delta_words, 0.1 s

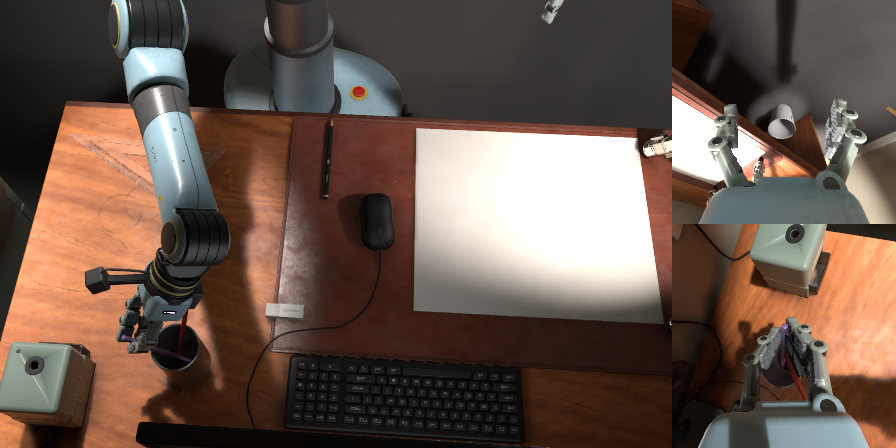R -295 970 278, -50 80 -34, -32 19 93, 7. L 411 980 906, 0 100 0, 75 0 66, 104. Camera 1850, -1 90 43, 100 1 0

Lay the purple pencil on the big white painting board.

R left 6 up 16 away 3 tipaway 0 close 6 L right 0
